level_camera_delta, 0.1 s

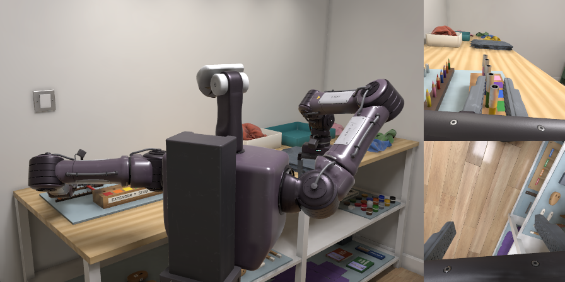R 363 480 1386, 0 100 0, -91 0 41, 110. L -337 502 1537, 86 0 51, 51 0 -86, 24. Base. Camera 621, 0 24 97, 100 0 0

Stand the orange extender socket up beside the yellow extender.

R500500500500500500500 L499491500 B500500500
